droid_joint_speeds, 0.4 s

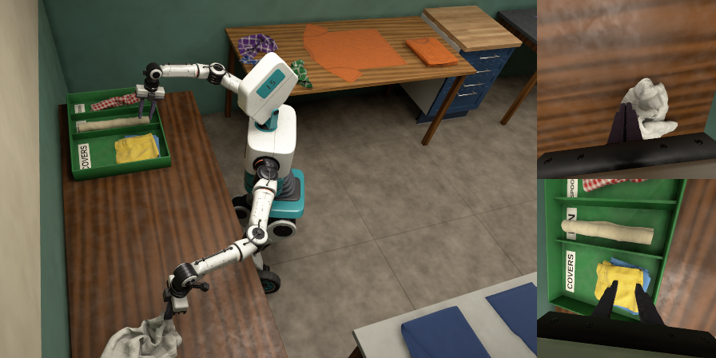R joints 106 21 -95 49 101 -85 -85, 660 -180 170, 22 13 -97, -89 -37 -25, 40. L joints 98 89 -85 51 84 -85 -19, 352 785 94, 23 13 -96, -35 94 5, 2. Torso joints 261. Base. Camera 145 1422 1606, -6 -67 -74, -99 -5 12

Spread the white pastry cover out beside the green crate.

[0.00, 0.00, 0.00, 0.00, 0.00, 0.00, 0.00, 0.69, 0.21, 0.11, 0.34, 0.47, -0.39, -0.31, 0.33, 0.99, 0.000, 0.000, 0.000, 0.000]
